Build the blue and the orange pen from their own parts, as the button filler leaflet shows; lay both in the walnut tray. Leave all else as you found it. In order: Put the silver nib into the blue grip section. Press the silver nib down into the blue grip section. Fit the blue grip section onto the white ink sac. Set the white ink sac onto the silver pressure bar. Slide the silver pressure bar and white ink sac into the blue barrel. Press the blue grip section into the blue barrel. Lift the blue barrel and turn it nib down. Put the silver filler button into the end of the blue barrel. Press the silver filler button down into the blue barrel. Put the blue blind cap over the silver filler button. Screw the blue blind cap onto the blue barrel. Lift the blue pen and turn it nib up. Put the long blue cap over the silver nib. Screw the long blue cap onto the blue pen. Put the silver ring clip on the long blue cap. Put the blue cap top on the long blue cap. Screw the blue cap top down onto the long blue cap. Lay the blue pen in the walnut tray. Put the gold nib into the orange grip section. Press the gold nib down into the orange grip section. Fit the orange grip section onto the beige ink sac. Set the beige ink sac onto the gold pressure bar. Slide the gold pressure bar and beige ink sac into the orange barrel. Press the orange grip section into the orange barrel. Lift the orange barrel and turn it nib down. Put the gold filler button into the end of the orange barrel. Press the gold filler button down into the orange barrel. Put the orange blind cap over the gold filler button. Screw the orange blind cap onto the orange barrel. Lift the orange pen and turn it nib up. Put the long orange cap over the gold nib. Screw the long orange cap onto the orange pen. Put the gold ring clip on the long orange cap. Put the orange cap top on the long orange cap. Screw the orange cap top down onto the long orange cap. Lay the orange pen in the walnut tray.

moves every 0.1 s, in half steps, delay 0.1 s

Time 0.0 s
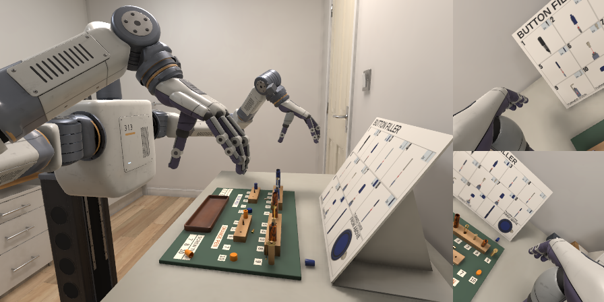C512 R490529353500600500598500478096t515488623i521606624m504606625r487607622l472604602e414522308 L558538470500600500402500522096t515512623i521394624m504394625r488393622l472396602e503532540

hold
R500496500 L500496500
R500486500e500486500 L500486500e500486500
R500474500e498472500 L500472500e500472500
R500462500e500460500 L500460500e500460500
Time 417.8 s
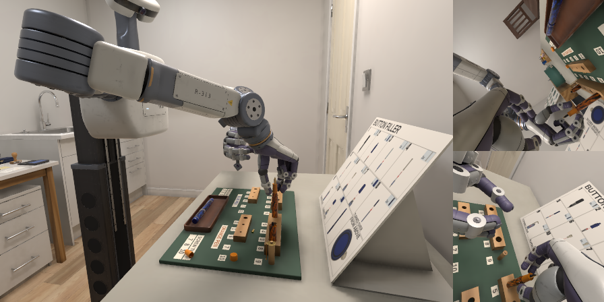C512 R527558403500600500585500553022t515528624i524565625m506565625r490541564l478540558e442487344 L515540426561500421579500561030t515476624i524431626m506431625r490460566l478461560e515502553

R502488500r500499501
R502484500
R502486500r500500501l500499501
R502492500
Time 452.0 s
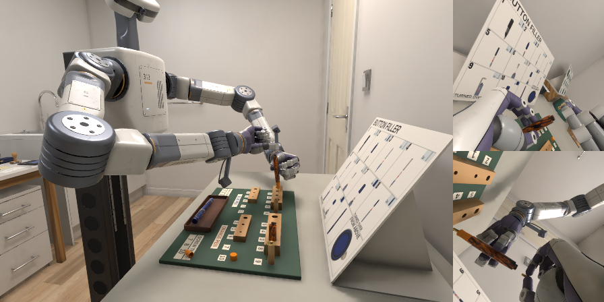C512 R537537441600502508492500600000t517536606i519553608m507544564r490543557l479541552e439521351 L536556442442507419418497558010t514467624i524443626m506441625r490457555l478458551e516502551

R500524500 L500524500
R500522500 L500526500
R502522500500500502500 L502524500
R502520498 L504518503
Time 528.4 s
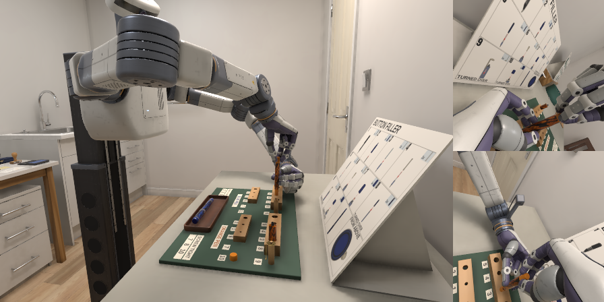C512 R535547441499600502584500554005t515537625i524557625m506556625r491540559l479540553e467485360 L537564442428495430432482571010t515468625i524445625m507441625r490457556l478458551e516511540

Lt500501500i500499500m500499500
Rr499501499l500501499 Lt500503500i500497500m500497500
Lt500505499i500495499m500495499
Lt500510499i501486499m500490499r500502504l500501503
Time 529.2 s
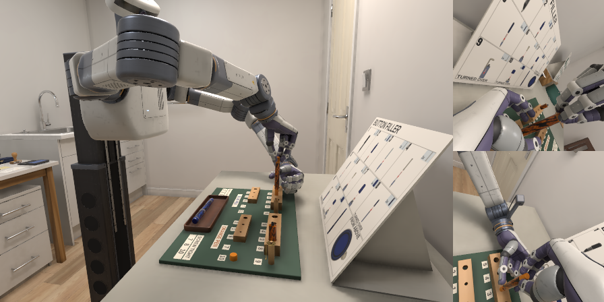C512 R536547441499600502584500554005t515537624i524557626m506556625r490543556l478541552e467485360 L537564442428495430432482571032t514477625i524431625m507430625r490459561l479460555e516511540

Lr500500502l500500502
Lr500500502
hold
L500498502498498498500r500501501l500500502
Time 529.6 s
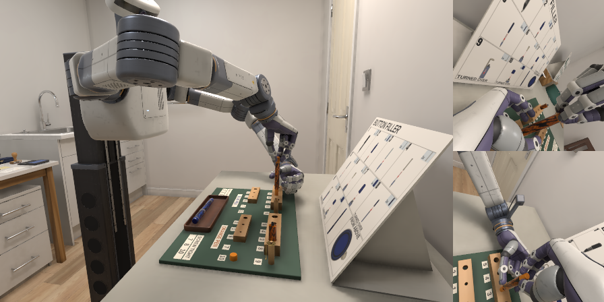C512 R535547441499600502584500554005t515537624i524557626m506556625r490543556l478541552e467485360 L537564442428495430432482571031t515476625i524431626m507430625r490459564l478460558e516511540

L501496506499496496500r500501501
R498496500 L502490514497492492500r500501501
R498490500 L505482523494486487500l501500501
R500482500 L507476533491482480500
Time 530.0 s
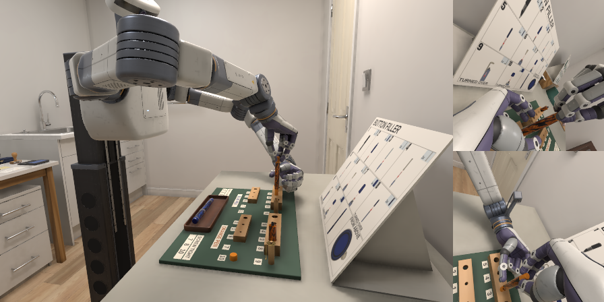C512 R535546441499600502584500554005t515537624i524557626m506556625r490543556l478541552e467485360 L537562444431497427428486568031t515476625i524431626m507430625r490460566l478461559e516510543

R502476502 L506470539490484472500
R503472508 L504466543488496458500
R504470515 L502462545486508443500
R507472523498500500500e516480516 L498462540484514427500
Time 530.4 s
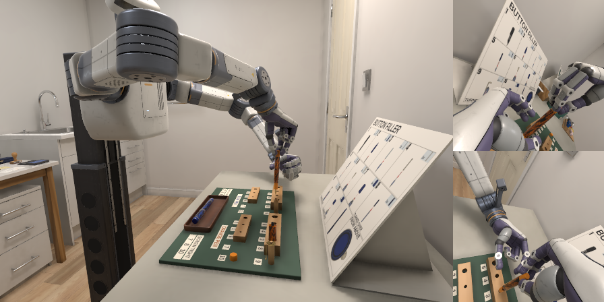C512 R536540442499600502584500554005t515537624i524557626m506556625r490543556l478541552e468482361 L539555453437510423425516564031t515476625i524431626m507430625r490460566l479461560e513509557

R508474531e521476523 L497466538484514415500
R507474537498500500500 L494474529481508408500
R508474540 L490480525477502408500
R509474538 L489484519475500407500
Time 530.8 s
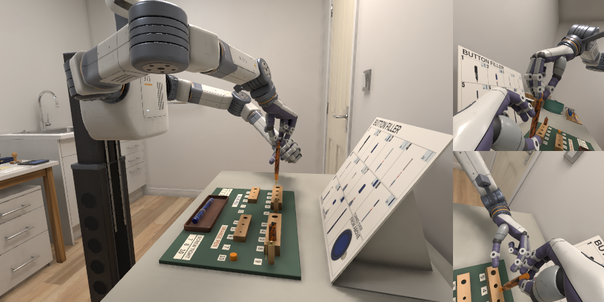C512 R537535448499600501584500554005t515537624i524557626m506556625r490543556l478541552e471479365 L538551459445535424451559564031t515476625i524431626m507430625r490460566l479461560e512507562

R509474538498500498500 L491486517475500405500e486506528
R509474536 L492490515475498405500e486506526
R507476533 L490490515477498408500e486506526
R506482525 L490492515477498408500m499500500
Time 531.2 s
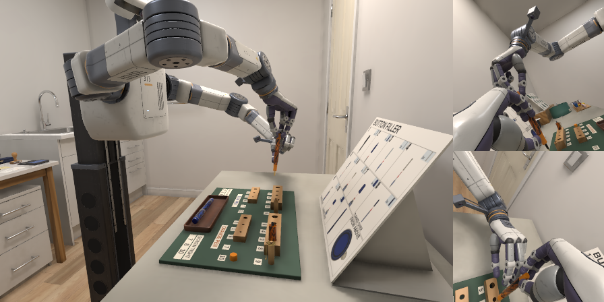C512 R539530456500600500584500554005t515537624i524557626m506556625r490543556l478541552e476476371 L537548462476549416502587550031t515476625i524431626m507430625r490460566l479461560e509509568

R504488517 L490492513479498406500
R501496508 L492496511479496406500
L492496511480496404500
R500500500 L492498511482496404500e482506526
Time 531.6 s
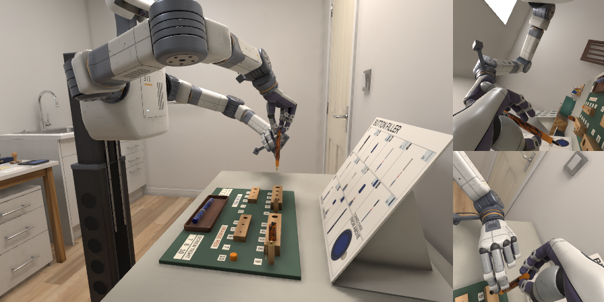C512 R540528459500600500584500554005t515537624i524557626m506556625r490543556l478541552e478474374 L537547465510540409558572538031t515476625i524431626m506431625r490460566l479461560e505511574

L495498509483496407500e485504522
L497500510485496409500e483508522
L497502510486496415500e481510521
L497500508489498436500
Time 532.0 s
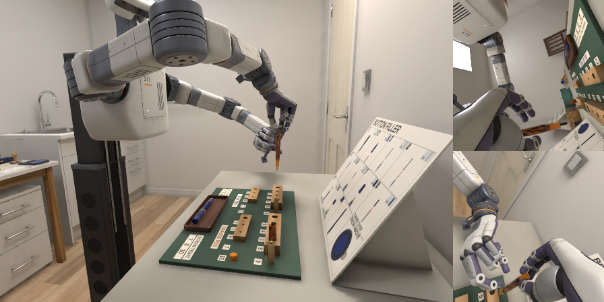C512 R540528459500600501584500554005t515537624i524557626m506556625r490543556l478541552e478474374 L536545467533510406592518534031t515476625i524431626m506431625r490460566l479461560e500513581

L499500504494500459500
L500500500497500479500
Ri499495498 L500500500
L500500500
